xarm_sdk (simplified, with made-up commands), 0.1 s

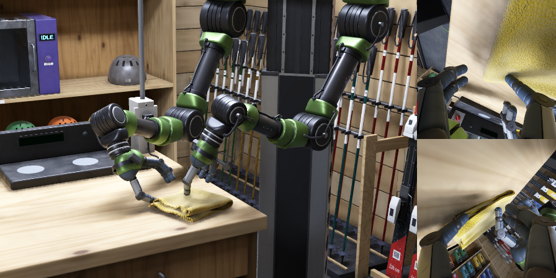R 597 -253 939, -32 68 -65, -84 12 54, 65, tips 0 -41 146, 12 41 146, -12 41 146. L 524 -178 939, -34 -31 -89, 91 -33 -23, 66, tips 0 42 145, 12 -41 147, -12 -41 147. Camera 2268 363 1561, -93 -27 -26, -28 96 0
right.set_servo_cartesian([596.5, -252.6, 938.6, 140.7, 32.3, -121.5])
right.set_gripper_position(436)
right.move_thumb(0.0, -41.0, 145.5)
right.move_index(11.5, 40.7, 146.2)
right.move_middle(-11.5, 40.8, 146.4)
left.set_servo_cartesian([523.6, -177.9, 939.2, -165.3, 23.4, 76.1])
left.set_gripper_position(446)
left.move_thumb(0.0, 42.2, 145.4)
left.move_index(11.5, -41.2, 146.6)
left.move_middle(-11.5, -40.9, 146.8)

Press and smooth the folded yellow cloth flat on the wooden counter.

right.set_servo_cartesian([595.9, -252.3, 937.0, 140.2, 31.9, -121.7])
right.set_gripper_position(449)
right.move_thumb(0.0, -43.0, 144.5)
right.move_index(11.5, 41.0, 146.2)
right.move_middle(-11.5, 41.3, 146.3)
left.set_servo_cartesian([521.6, -176.3, 936.4, -165.3, 23.5, 76.1])
left.set_gripper_position(450)
left.move_thumb(0.0, 42.7, 145.8)
left.move_index(11.5, -40.6, 146.6)
left.move_middle(-11.5, -40.6, 146.7)
